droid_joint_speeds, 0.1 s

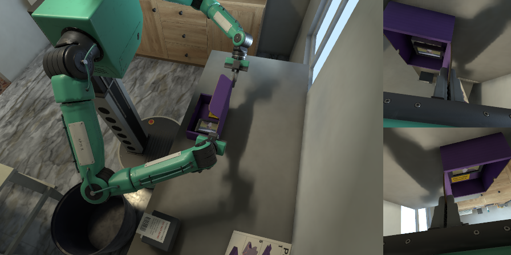R joints 18 45 -26 103 88 -73 -58, 524 -219 980, 6 72 -69, -99 11 3, 2. L joints 49 41 -67 95 98 -59 -58, 554 83 977, -9 -71 -70, 100 -9 -3, 2. Torso joints 797. Base. Camera 595 -663 1812, -19 49 -85, 97 22 -9

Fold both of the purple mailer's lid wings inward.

[-0.22, 0.07, 0.08, 0.27, -0.27, 0.31, 0.46, 1.00, -0.08, 0.13, -0.03, 0.29, -0.35, 0.35, 0.58, 1.00, 0.000, 0.000, 0.000, 0.00]
